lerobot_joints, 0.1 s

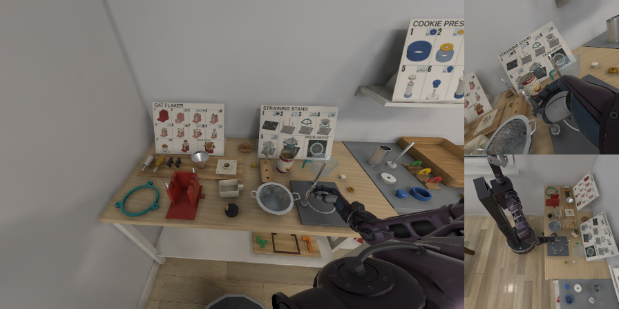R joints 35 100 -107 105 -83 -53 -109, 322 -462 929, 77 53 -35, 55 -83 -6, 7, tips 14 30 104, 20 51 106, 4 49 104, -8 35 47, -18 35 43. Torso joints 710. Base. Head -23 42. Camera 125 -38 1438, 68 -29 -67, -39 -92 0
{"j1.pos": 35.3, "j2.pos": 100.1, "j3.pos": -107.0, "j4.pos": 105.3, "j5.pos": -83.3, "j6.pos": -53.2, "j7.pos": -108.9, "grip.pos": 9, "thumb_x.pos": 14.0, "thumb_y.pos": 30.1, "thumb_z.pos": 104.0, "index_x.pos": 19.7, "index_y.pos": 50.8, "index_z.pos": 105.7, "middle_x.pos": 4.1, "middle_y.pos": 49.2, "middle_z.pos": 103.9, "ring_x.pos": -8.5, "ring_y.pos": 34.9, "ring_z.pos": 47.4, "little_x.pos": -18.1, "little_y.pos": 34.7, "little_z.pos": 43.0, "t1.pos": 709.9, "forward.pos": 0.0, "left.pos": 0.0, "turn_left.pos": 0.0, "pan.pos": -23.1, "tilt.pos": 42.0}

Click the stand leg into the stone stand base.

{"j1.pos": 35.4, "j2.pos": 100.0, "j3.pos": -106.8, "j4.pos": 105.3, "j5.pos": -83.3, "j6.pos": -53.3, "j7.pos": -108.8, "grip.pos": 25, "thumb_x.pos": 15.0, "thumb_y.pos": 22.1, "thumb_z.pos": 104.0, "index_x.pos": 19.7, "index_y.pos": 57.8, "index_z.pos": 105.7, "middle_x.pos": 4.1, "middle_y.pos": 58.2, "middle_z.pos": 104.9, "ring_x.pos": -8.7, "ring_y.pos": 34.6, "ring_z.pos": 47.6, "little_x.pos": -18.1, "little_y.pos": 34.7, "little_z.pos": 44.0, "t1.pos": 709.9, "forward.pos": 0.0, "left.pos": 0.1, "turn_left.pos": 0.0, "pan.pos": -23.1, "tilt.pos": 42.0}
